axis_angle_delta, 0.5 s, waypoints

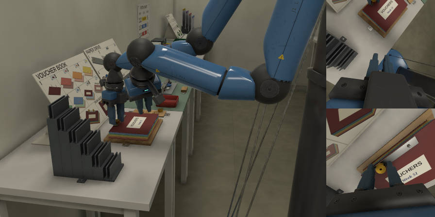R 560 -257 61, 0 0 -100, -66 -75 0, 33. L 445 -18 194, 0 -53 -85, -94 -28 18, 16. Base. Camera 415 933 533, -3 -94 -34, -100 3 0

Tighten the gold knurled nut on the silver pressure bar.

right position: 0.0 0.0 0.0; rotation: -0.01 -0.01 -1.00 45.0; gripper: 1.6
left position: 0.0 0.0 0.0
